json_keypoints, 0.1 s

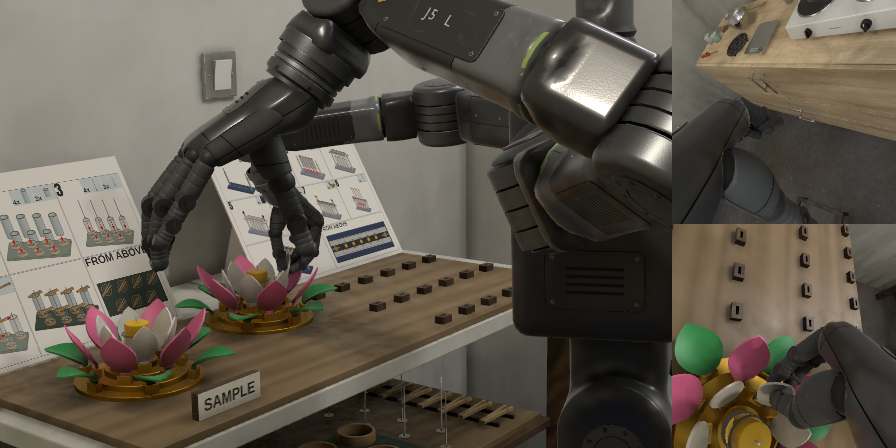R 538 -407 97, 17 15 -97, -74 -64 -23, 0, tips 15 39 124, 24 53 125, 6 52 125, -10 43 56, -22 42 51. L 243 424 316, 0 0 -100, -87 -50 0, 96, tips 15 12 123, 21 -106 124, 4 -106 125, -13 -107 122, -28 -104 102. Base. Camera -133 1226 504, 33 -92 -19, -94 -33 -3
{"right": {"points": [516.8, -424.8, 214.2, 545.0, -400.2, 99.8, 530.3, -412.9, 95.1], "thumb": [14.7, 39.2, 123.6], "index": [23.8, 52.6, 125.5], "middle": [5.8, 52.2, 124.7], "ring": [-9.9, 42.8, 56.0], "little": [-21.7, 41.6, 51.2]}, "left": {"points": [243.2, 423.6, 436.3, 193.0, 394.9, 316.3, 293.6, 452.6, 316.4], "thumb": [15.1, 12.0, 123.1], "index": [21.1, -105.7, 124.2], "middle": [4.0, -106.2, 125.3], "ring": [-12.5, -106.9, 121.5], "little": [-28.1, -104.4, 102.2]}, "base": [0.0, 0.0, 0.000]}

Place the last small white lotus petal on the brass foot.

{"right": {"points": [514.2, -421.9, 214.6, 544.5, -400.2, 100.1, 529.9, -413.2, 95.5], "thumb": [14.9, 48.3, 120.5], "index": [22.6, 47.8, 123.3], "middle": [5.6, 47.8, 122.5], "ring": [-10.0, 43.1, 55.8], "little": [-20.9, 40.8, 51.9]}, "left": {"points": [243.2, 423.6, 436.3, 193.0, 394.8, 316.3, 293.6, 452.5, 316.4]}}
